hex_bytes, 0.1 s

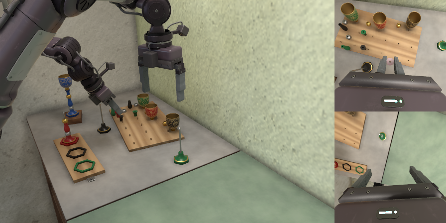R -31 295 772, 0 100 0, 76 0 -65, 110. L -213 468 1062, 45 86 26, 51 0 -86, 20. Base. Camera 1406, -3 42 91, 100 6 0

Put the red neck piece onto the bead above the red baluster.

80080080080080080000074E79471B800800800DC5800800800
